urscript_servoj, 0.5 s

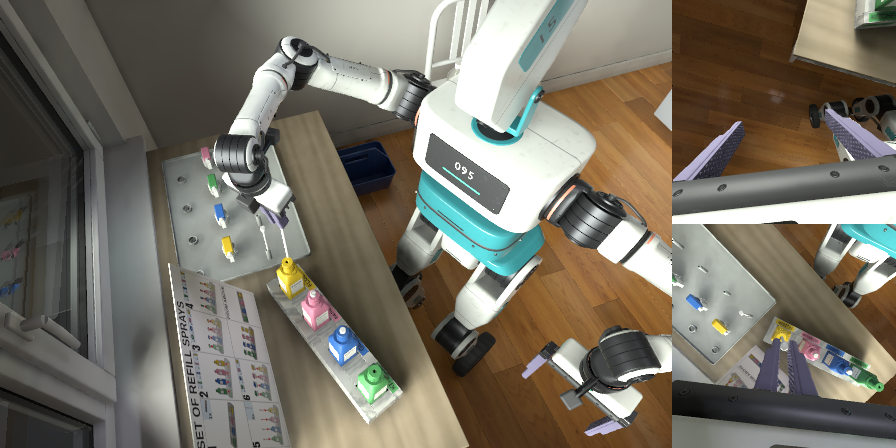R joints 123 27 -110 69 -56 108 25, 483 -209 370, -21 -5 -98, -25 97 1, 13. L joints 121 94 -103 126 -81 106 -147, 300 410 254, 0 0 -100, 0 -100 0, 128. Torso joints 345. Base. Camera 743 298 1168, -36 -43 -83, -75 66 -2
servoj([2.1462, 0.4745, -1.9274, 1.2053, -0.9796, 1.8803, 0.4353]) # right
rq_move(230) # right
servoj([2.1201, 1.6437, -1.7921, 2.1988, -1.4053, 1.8562, -2.5580]) # left
rq_move(0) # left
set_torso([0.345])
set_base([0.000, 0.000, 0.0000])

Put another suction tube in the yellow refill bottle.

servoj([2.1235, 0.4687, -1.9331, 1.2060, -0.9983, 1.8585, 0.4274]) # right
rq_move(255) # right
servoj([2.1205, 1.6458, -1.7916, 2.2001, -1.4054, 1.8569, -2.5584]) # left
set_base([0.000, 0.000, 0.0006])
